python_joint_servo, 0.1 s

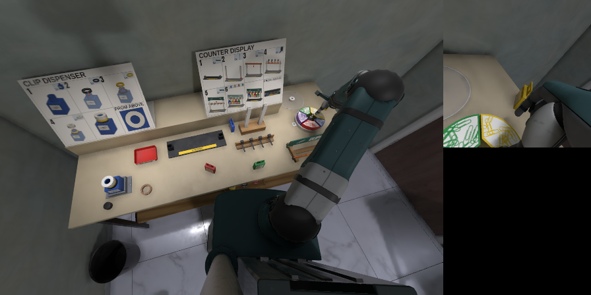R joints 32 55 83 4 17, 652 -343 79, 13 13 -98, 70 -72 -1, 36, tips 15 12 124, 15 82 126, 6 44 71. Torso joints 672. Base. Head 2 62. Camera 4 176 804, 47 2 -88, 4 -100 0
arm.servo_j([0.561, 0.955, 1.456, 0.068, 0.299])
arm.gripper.move(0.036)
arm.move_thumb(0.015, 0.012, 0.124)
arm.move_index(0.015, 0.082, 0.126)
arm.move_middle(0.006, 0.044, 0.071)
torso.move(0.672)
base.move(0.000, 0.000, 0.000)
head.move(0.042, 1.081)

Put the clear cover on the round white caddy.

arm.servo_j([0.561, 0.950, 1.457, 0.074, 0.299])
arm.move_thumb(0.014, 0.011, 0.124)
arm.move_middle(0.007, 0.043, 0.074)
